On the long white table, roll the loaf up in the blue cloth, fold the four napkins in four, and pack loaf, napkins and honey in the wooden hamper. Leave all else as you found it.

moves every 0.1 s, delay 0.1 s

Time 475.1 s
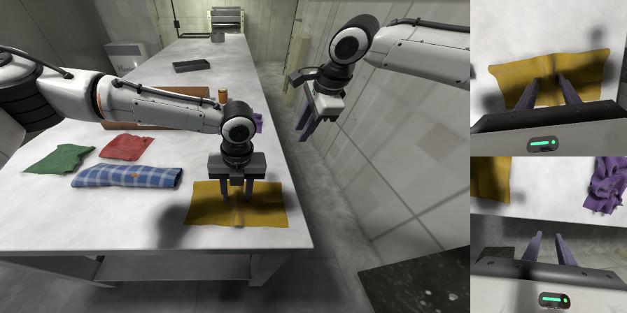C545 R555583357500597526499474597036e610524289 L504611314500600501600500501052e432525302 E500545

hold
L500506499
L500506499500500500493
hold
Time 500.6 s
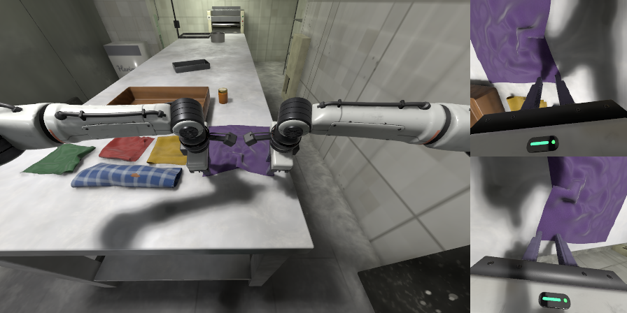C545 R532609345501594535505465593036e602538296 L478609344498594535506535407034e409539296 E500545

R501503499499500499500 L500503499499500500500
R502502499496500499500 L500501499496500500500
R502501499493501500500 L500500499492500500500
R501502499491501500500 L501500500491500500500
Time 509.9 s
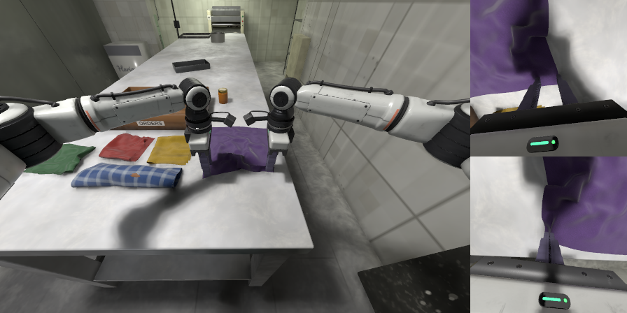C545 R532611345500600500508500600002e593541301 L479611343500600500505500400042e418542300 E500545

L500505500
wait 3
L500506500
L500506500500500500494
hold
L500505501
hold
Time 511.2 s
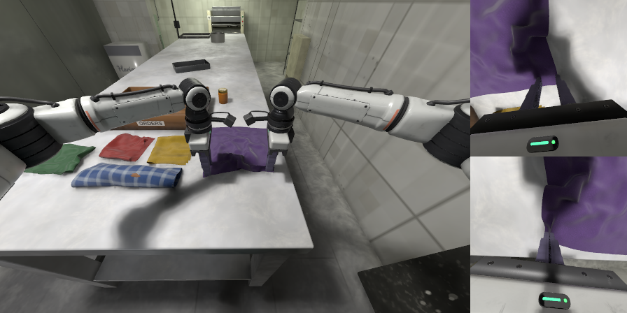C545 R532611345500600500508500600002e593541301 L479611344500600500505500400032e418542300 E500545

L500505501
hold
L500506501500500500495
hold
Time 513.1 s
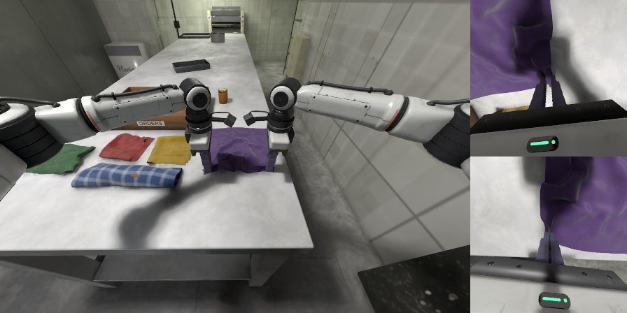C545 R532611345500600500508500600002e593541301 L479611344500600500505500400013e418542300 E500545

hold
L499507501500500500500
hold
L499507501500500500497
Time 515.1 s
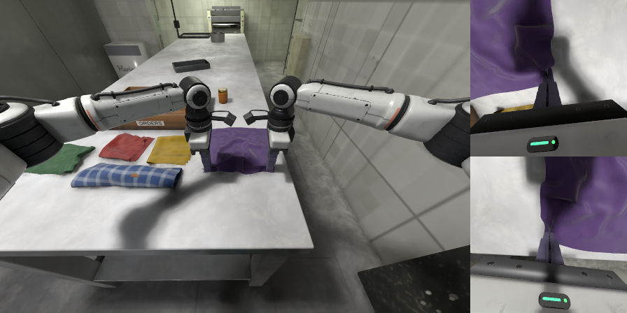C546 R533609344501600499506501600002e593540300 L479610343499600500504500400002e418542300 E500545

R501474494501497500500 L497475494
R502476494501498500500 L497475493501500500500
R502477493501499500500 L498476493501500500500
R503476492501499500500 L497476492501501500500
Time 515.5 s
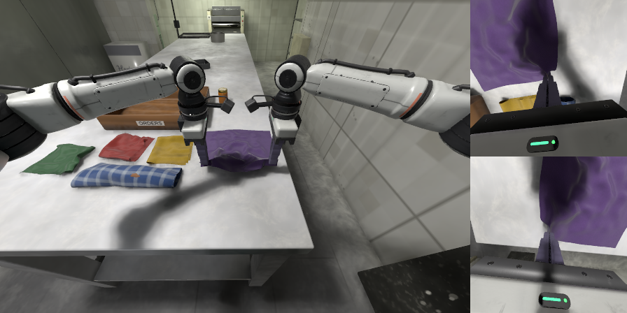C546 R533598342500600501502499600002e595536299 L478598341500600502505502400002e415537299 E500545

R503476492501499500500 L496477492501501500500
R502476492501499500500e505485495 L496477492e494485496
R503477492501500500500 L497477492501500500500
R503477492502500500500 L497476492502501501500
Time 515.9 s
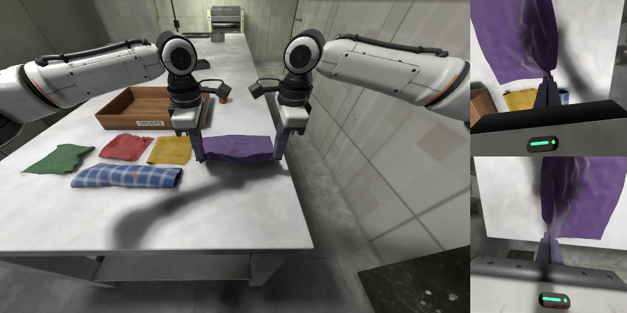C546 R535588338500600503501497600002e598530297 L476588337500600504504504400002e413532297 E500545

R503477491 L497477491
R502478489501499499500 L498478489501500500500
R501479487501499500500 L498479486502500500500
R501480485502500500500 L498480485
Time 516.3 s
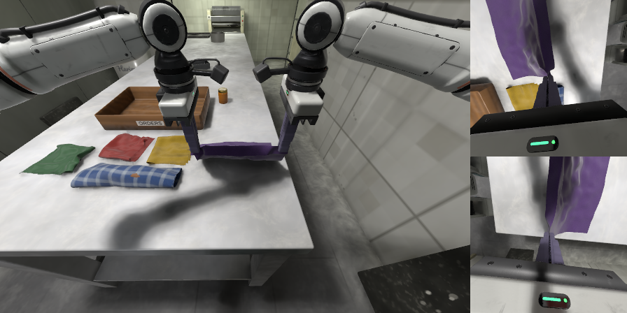C546 R536578334501600505500495600002e600525295 L475578333499600506503506400002e410527295 E500545

R501480485 L498480485501501500500
R501481485501499500500 L498480485501501500500
R500480485501499500500 L498480485501500500500e495482492
R501480484501500499500e503486493 L499480485501500500500e495477489
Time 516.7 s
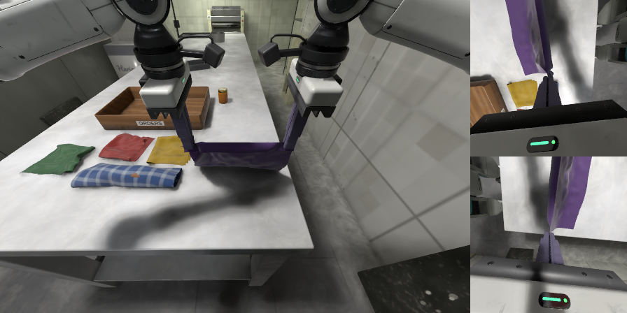C546 R536569327500600508500492600002e602522293 L474569326499600509502509400002e408523293 E500545

R501480485502500500500e504482491 L499480485502501500500e495481490
R501480485502499500500e504480489 L498480485e496487492
R501480485e503483490 L497480485501500500500e496484491
R501482483e503487492 L498482483e496481488
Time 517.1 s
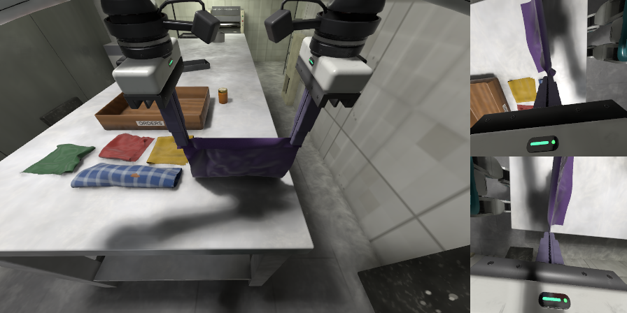C546 R536560320500599511499489599002e604514289 L474560320500599511501511401002e406514289 E500545

R502484481e503486490 L499484481e497484490
R502486479e504484487 L499486479e497490492
R501486479e503486489 L498487478e497492493
R501487478e503490492 L498487478e498491493
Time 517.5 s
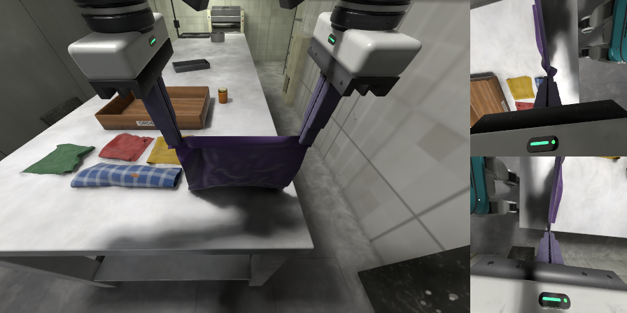C546 R537552312500599511499489599002e606507284 L474553311500599512502512401002e404508284 E500545

R502487478e502492493 L498486478e498486490
R502487478499500499500e502492493 L499486478498500501500e498483487
R502487478498500499500e501492493 L499487478e499486488
R502490477497500499500 L498491477497500500500e499492492
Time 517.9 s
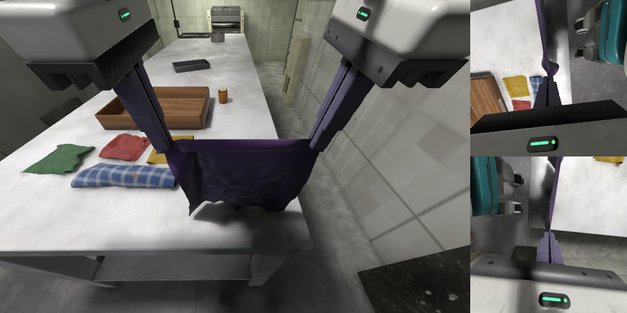C546 R537547302500599511499489599002e607503281 L474547301500599511502511401002e403502280 E500545

R502494475495500500500 L498494475495500500500e498495495
R502497474493500500500 L498497474493500501500e499497497
R502499475492500499500 L499499475492500501500e500499499
R502500484494500499500 L499500484494500501500
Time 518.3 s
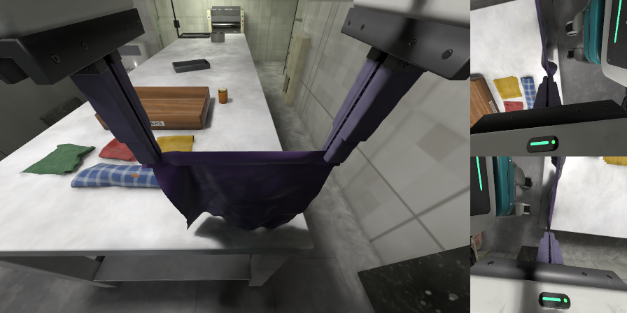C546 R537544291500600503499497600002e608501278 L474544290500600504502504400002e402499277 E500545

R501500494
hold
hold
hold
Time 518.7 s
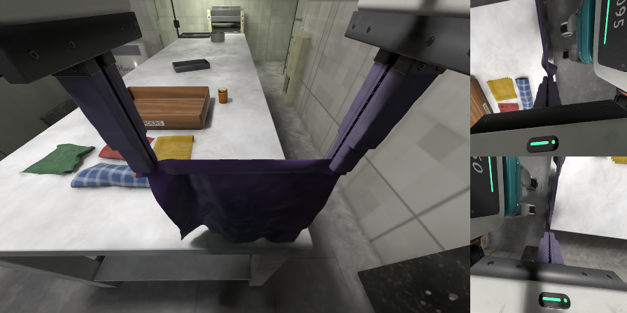C546 R537544288500600499499501600002e608501278 L474544287500600500502500400002e403499277 E500545

hold
hold
hold
hold
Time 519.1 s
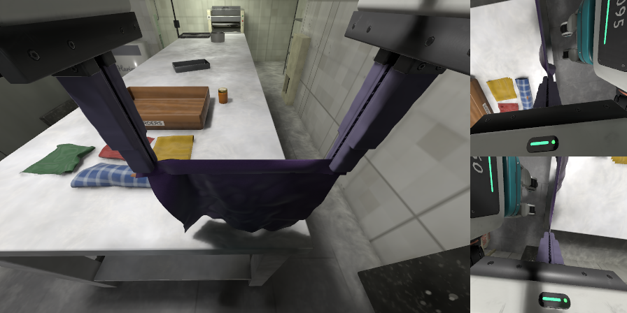C546 R537544288500600499499501600002e608501278 L474544287500600500502500400002e403499277 E500545

hold
hold
hold
hold
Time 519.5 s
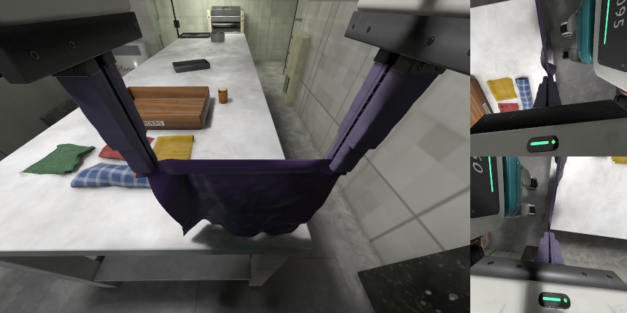C546 R537544288500600499499501600002e608501278 L474544287500600500502500400002e403499277 E500545

hold
hold
hold
hold
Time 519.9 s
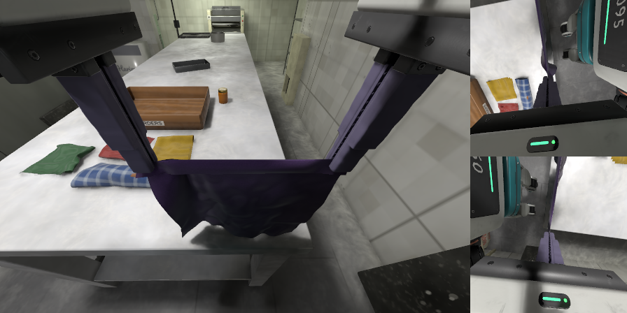C546 R537544288500600499499501600002e608501278 L474544287500600500502500400002e403499277 E500545

hold
hold
hold
hold
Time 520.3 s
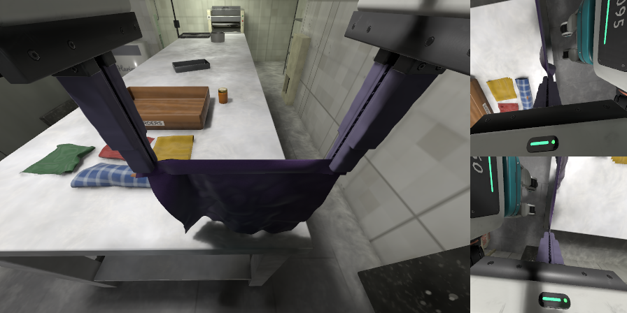C546 R537544288500600499499501600002e608501278 L474544287500600500502500400002e403499277 E500545

hold
hold
hold
hold
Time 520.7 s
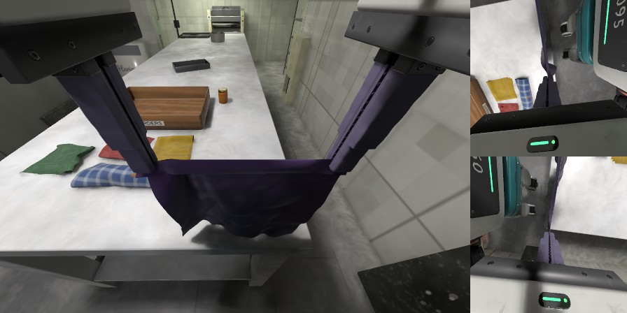C546 R537544288500600499499501600002e608501278 L474544287500600500502500400002e403499277 E500545

hold
hold
hold
hold
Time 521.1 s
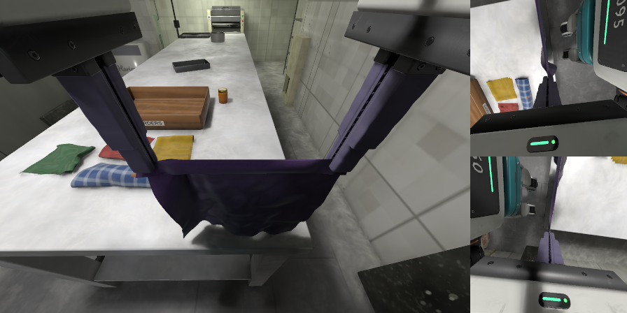C546 R537544288500600499499501600002e608501278 L474544287500600500502500400002e403499277 E500545

hold
R501503491496500499500 L499503490496500500500
R500506482492500499500 L499506481492500500500
R500507479491500499500 L500507478490501500500
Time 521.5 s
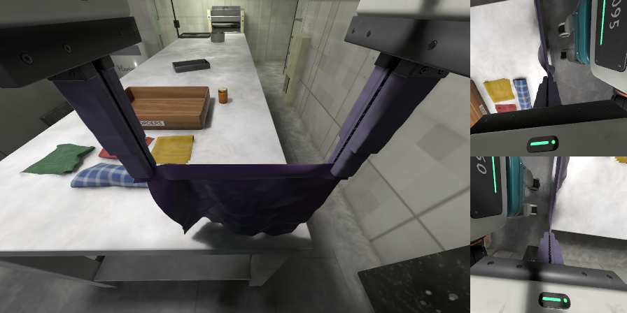C546 R537545285500600495499505600002e608501278 L474545284500600496502496400002e402499277 E500545

R500507478490499499500 L500507478489501500500
R500508479490499500500 L500507479490500500500
R500509481491500500500 L500509481491500500500e499504502
R500514487493500500500 L501513487493500500500e499505503
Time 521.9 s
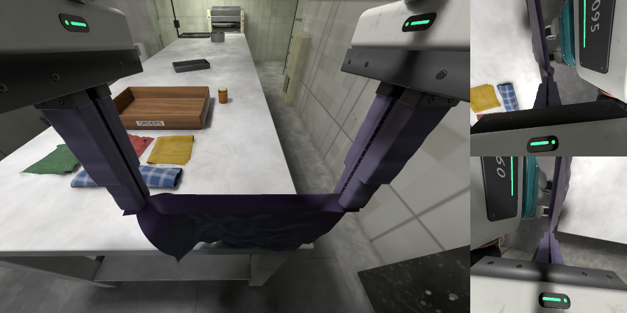C546 R537548276501598482499518598002e608503279 L474548275501598482501482402002e402502278 E500545

R500518492495500500500 L500518492495500500500e498508504
R500520495496500500500 L500521495496500500500
R500519498 L500519497497500500500
R501513506501500500500 L500513506500500500500
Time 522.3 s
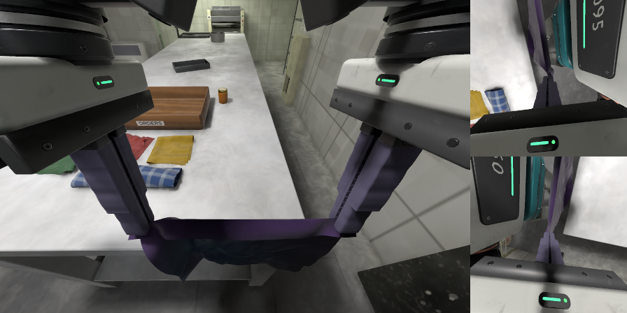C546 R537556273501597475499525597002e609507281 L474556272500597475501475403002e401505280 E500545

R501507515503500500500e500502501 L500507516503500500500
R500504520505500500500e498498500 L499503521505500500500
R500503522506500499500 L499502522506500501500
R500503522506500499500 L500503522507500501500
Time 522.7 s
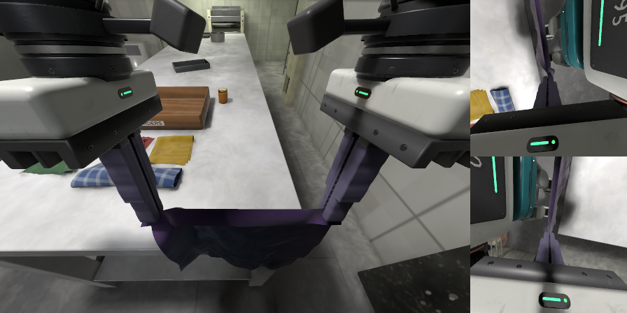C546 R537559279501598480499520598002e609508282 L474559278500598480501480402002e401507281 E500545

R500504522507500500500 L500505521507501500500
R500505522507500500500 L500506521507500500500
R501506522507500500500 L499506522507500500500e500500499
R501506522507500500500 L500506522507500500500e500499499
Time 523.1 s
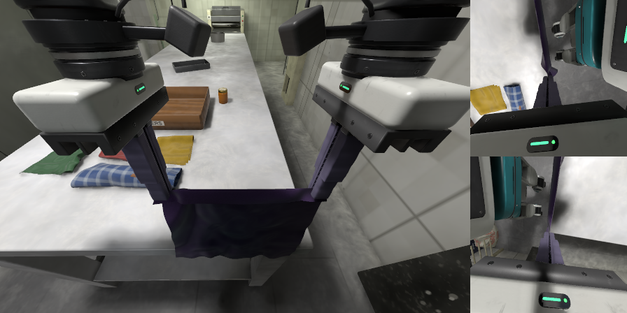C546 R537561289501599490499510599002e609509283 L474561288500599490501490401002e401508282 E500545

R500506521507500500500 L500505522507500500500
R500506520506500500500 L499506521506500500500
R500508520506500500500 L499508520505500500500
R501509519505500500500e500502501 L500509519505500500500
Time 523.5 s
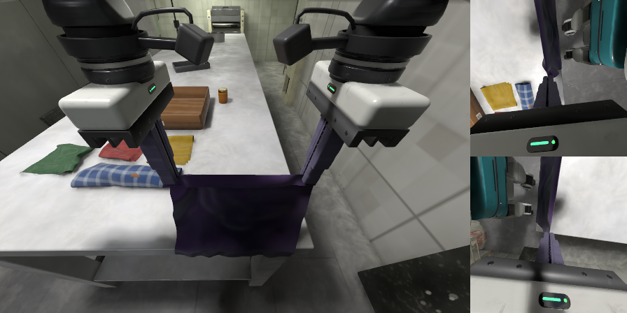C546 R537564298500600499499501600002e609510284 L474564297500600499501499400002e401508282 E500545

R501510518504500500500e500502501 L500510518504500500500
R501511518503500500500 L500511518503500500500
R500511518503500500500 L500511518503500500500
R500511518504500499500 L500511518504500500500
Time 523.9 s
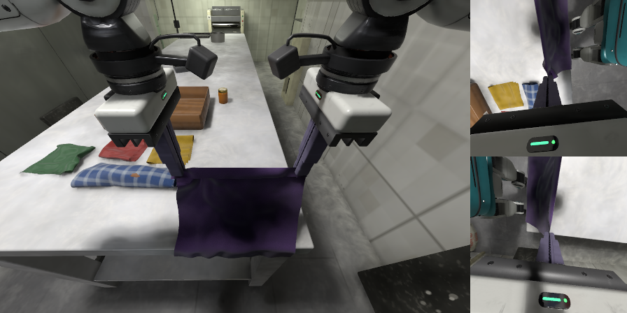C546 R537568306500600504499496600002e608512285 L474568305500600504501504400002e402511284 E500545

R500511518504500499500 L500511518504500500500
R500511518503500500500 L499511518504500500500
R501511518503500500500 L499510518503500500500e501502502
R501511518504500500500 L500510518503500500500
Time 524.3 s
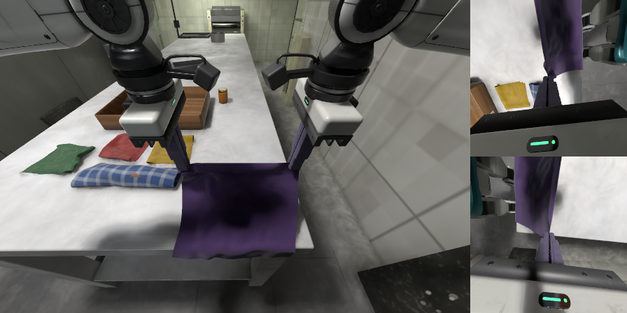C546 R536573314501600508499492600002e608515287 L474573313500600509501509400002e402514286 E500545

R500510518504500500500 L500510518504500500500
R500511518503500500500 L500511518504500500500
R500511518503500500500 L499511518503500500500
R501511518504500500500 L499511518503500500500
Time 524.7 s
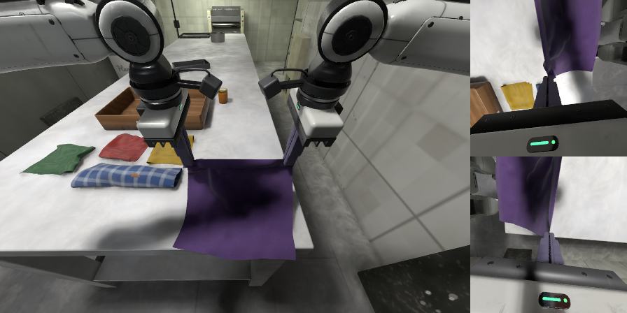C546 R536578322501599513499487599002e607518289 L474578321500599513501513401002e403516287 E500545

R501510518504500500500e498502502 L500510518503500500500
R500508518 L500508518
R500507519 L500507519502500500500
R501506520 L499506520
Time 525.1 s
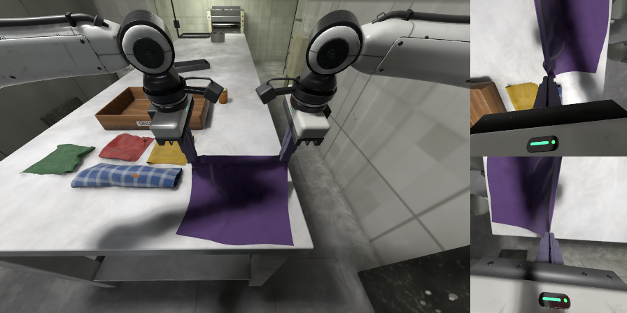C546 R536582330500599517499483599002e606520290 L474582329500599516501516401002e404518289 E500545

R501506520 L499506519
R500506519 L500506519
R500506519 L500506519e507501504
R501506520 L499506520
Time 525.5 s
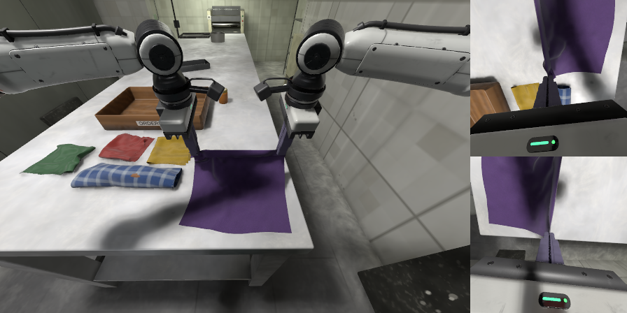C546 R536585339500599517499483599002e603522293 L473585338500599517501517401002e406521292 E500545

R501506519 L500505520
R500506519 L500506519
R500506518 L499505518
R501503511 L499503511
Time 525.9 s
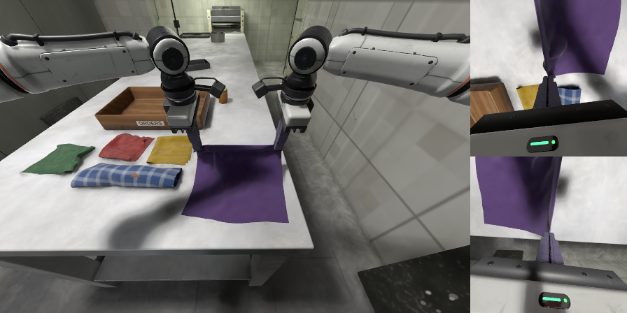C546 R536588347500599517499483599002e599524295 L473588346500599517501517401002e410522294 E500545

L500501504
R501499500
hold
hold
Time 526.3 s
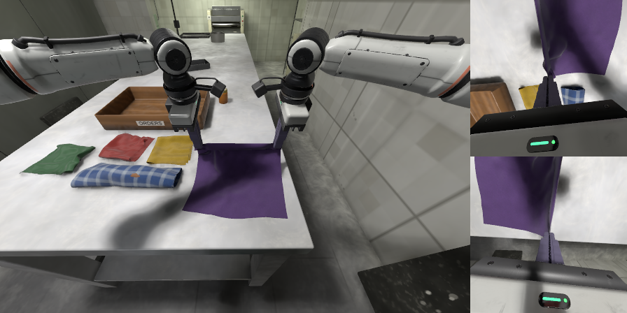C546 R536588349500599517499483599002e598525296 L473588348500598517501517402002e411523295 E500545

R500500500
hold
R500501497499500500500e500496499 L499500497499500501500
R499503491497500500500 L499502493497500501500
R498503487496500500500 L499503490496501500500
R498503485496500500500 L499504489495501500500
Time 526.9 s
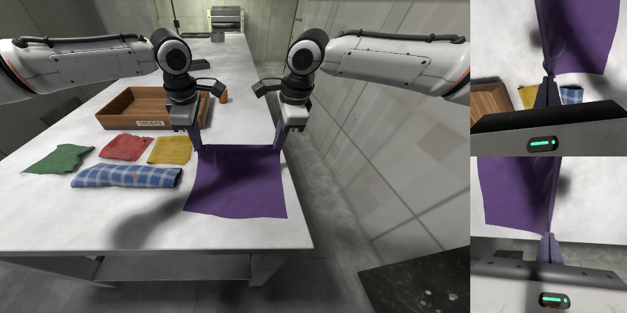C546 R536589348500599515499485599002e598524296 L473589347499599515501515401002e411523295 E500545

R498504486496501500500 L499504488495501500500
R499506487496501500500 L499505488496501500500
R499507487496500500500 L499506489497500500500
R499506487496500500500 L499507489497500500500
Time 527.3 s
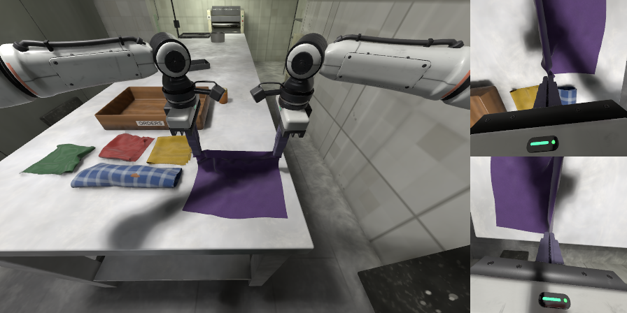C546 R535591341500600509500491600002e599525296 L473590342500600509499509400002e410524295 E500545

R500506487497500500500 L499507489496501501500
R500506487497500500500 L499507489496501501500
R500507487496500500500 L500507489497501500500e498500499
R499507487496501500500 L499506489497500500500
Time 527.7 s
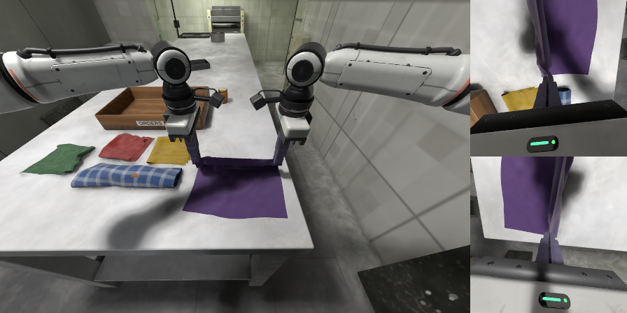C546 R535593336500600504500496600002e600526295 L473593337499600503498503400002e409526295 E500545

R499506487497501500500 L499505488496500500500
R500505487497500500500 L499506487496501500500
R499505486496500500500 L499505488497501500500
R499505486496500500500 L499505488497501500500
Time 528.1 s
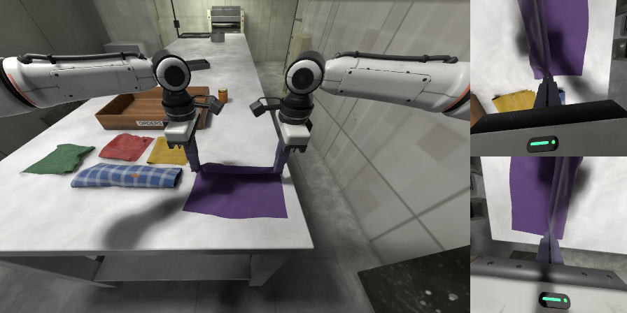C546 R535596330500600499500501600002e601528295 L472596332500600498498498400002e408526294 E500545

R499505486496500500500e501498499 L499505488496501500500
R500505486497500500500e501499499 L500505488496501500500
R500505486497501500500 L500505488497500500500
R500505486496501500500 L499505488497500501500
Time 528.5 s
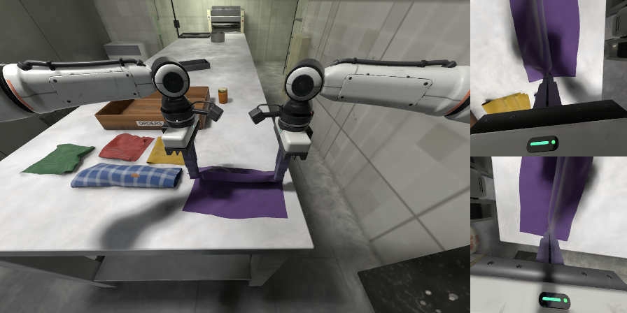C546 R534598324500600494500506600002e602528295 L472598327500600493496493400002e407528294 E500545

R499504486496500500500 L499504488496501501500
R499505486497500500500 L499505488496501500500
R499505486497500500500 L499505487497501500500
R499505486496500500500 L499505487497501500500
